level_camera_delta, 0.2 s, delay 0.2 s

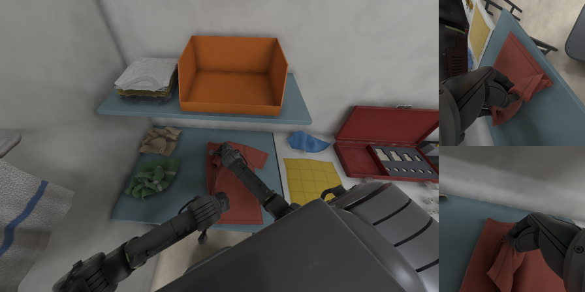R -1 660 477, -42 88 24, 36 -8 93, 0, tips 11 44 101, 19 47 106, 3 50 106, -11 41 103, -23 43 92. L -20 609 198, -40 83 38, -91 -33 -24, 0, tips 14 -37 103, 18 -50 106, 4 -49 104, -10 -44 102, -23 -46 92. Base. Head -26 52. Camera 1475, 0 78 62, 100 0 0

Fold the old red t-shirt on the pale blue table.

R500500500t503510495i498487495m500492496r500500500l500500500 L508530498499501512500t501488495i499511496m500503499r500500500l500500500 B500500500
